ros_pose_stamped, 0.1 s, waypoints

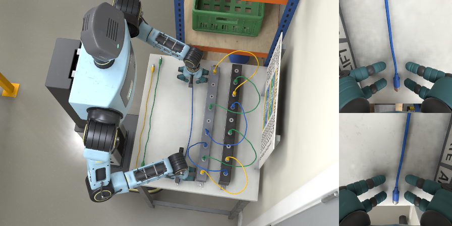R 314 -225 -2, 0 0 -100, 100 0 0, 32, tips 19 -24 110, 19 24 110, -19 24 110, -19 -25 110. L 315 227 -3, 0 -1 -100, -100 1 0, 32, tips 19 25 110, 19 -24 110, -19 -24 109, -19 24 109. Base. Camera 406 -585 1849, -9 32 -94, 99 14 -4
right_pose: {position: {x: 0.3137, y: -0.2251, z: -0.0023}, orientation: {x: 0.708, y: 0.706, z: 0.001, w: 0.002}}
right_gripper: {position: 0.0325}
right_thumb: {thumb_x: 0.0186, thumb_y: -0.0243, thumb_z: 0.1101}
right_index: {index_x: 0.0186, index_y: 0.0243, index_z: 0.1103}
right_middle: {middle_x: -0.0186, middle_y: 0.0242, middle_z: 0.1098}
right_ring: {ring_x: -0.0186, ring_y: -0.0247, ring_z: 0.1099}
left_pose: {position: {x: 0.3148, y: 0.2268, z: -0.0026}, orientation: {x: 0.704, y: -0.710, z: 0.001, w: 0.003}}
left_gripper: {position: 0.0323}
left_thumb: {thumb_x: 0.0186, thumb_y: 0.0246, thumb_z: 0.1095}
left_index: {index_x: 0.0186, index_y: -0.0239, index_z: 0.1099}
left_middle: {middle_x: -0.0186, middle_y: -0.0241, middle_z: 0.1091}
left_ring: {ring_x: -0.0186, ring_y: 0.0244, ring_z: 0.1095}
base: {forward: 0.0000, left: 0.0000, turn_left: 0.000}

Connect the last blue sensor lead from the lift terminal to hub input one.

right_pose: {position: {x: 0.3132, y: -0.2256, z: -0.0032}, orientation: {x: 0.708, y: 0.706, z: 0.001, w: -0.002}}
right_gripper: {position: 0.0279}
right_thumb: {thumb_x: 0.0186, thumb_y: -0.0223, thumb_z: 0.1085}
right_index: {index_x: 0.0186, index_y: 0.0218, index_z: 0.1083}
right_middle: {middle_x: -0.0186, middle_y: 0.0218, middle_z: 0.1082}
right_ring: {ring_x: -0.0186, ring_y: -0.0225, ring_z: 0.1087}
left_pose: {position: {x: 0.3149, y: 0.2273, z: -0.0045}, orientation: {x: 0.707, y: -0.707, z: 0.002, w: -0.002}}
left_gripper: {position: 0.0331}
left_thumb: {thumb_x: 0.0186, thumb_y: 0.0247, thumb_z: 0.1097}
left_index: {index_x: 0.0186, index_y: -0.0247, index_z: 0.1099}
left_middle: {middle_x: -0.0186, middle_y: -0.0248, middle_z: 0.1093}
left_ring: {ring_x: -0.0186, ring_y: 0.0252, ring_z: 0.1094}
base: {forward: 0.0009, left: 0.0004, turn_left: 0.000}
